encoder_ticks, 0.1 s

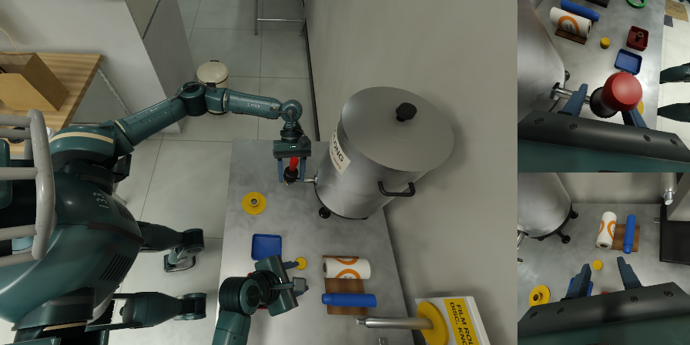R joints 106 45 -103 117 -121 65 72, 533 -132 189, 67 13 -73, 18 -98 0, 48. L joints 87 37 -83 60 -55 79 -74, 583 160 156, -5 -67 -74, -100 7 0, 57. Torso joints 336. Base. Camera 421 -180 839, 8 48 -87, 99 -14 1
3257,2556,874,3382,668,2787,2865,48,3033,2467,1101,2734,1426,2952,1209,57,336,0,0,2048

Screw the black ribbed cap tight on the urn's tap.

3257,2557,874,3382,668,2787,2865,48,3059,2576,1044,2953,1339,2709,1530,57,336,0,0,2048
